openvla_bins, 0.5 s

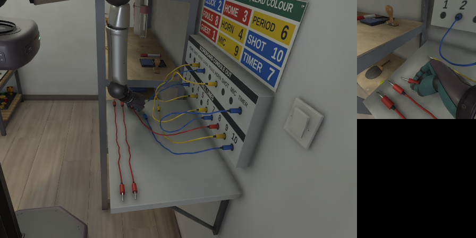R -223 -63 1215, -39 41 82, 86 -15 48, 1, tips 17 35 124, 16 58 125, 7 44 66, -10 41 58, -21 40 53. Base. Camera 607, 13 -85 -51

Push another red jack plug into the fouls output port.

133 88 94 117 145 159 0 127 114 137 125 141 137 128 129 125 127 129 127 128 129 126 128 128 128
